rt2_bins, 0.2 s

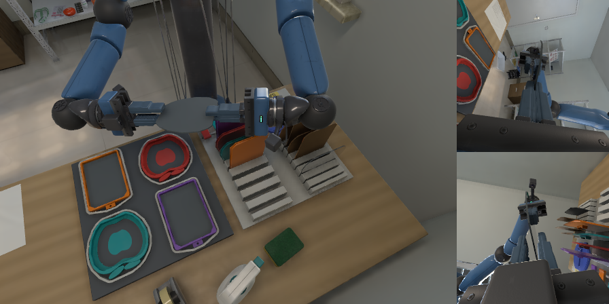R 524 -194 302, 35 93 10, 35 -3 -94, 20. L 567 -82 314, -35 -93 -10, -35 3 94, 2. Base. Camera 901 -142 741, -47 14 -87, 29 96 0

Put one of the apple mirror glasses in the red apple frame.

0 128 128 128 129 128 128 255 128 128 128 128 128 128 254 128 128 128
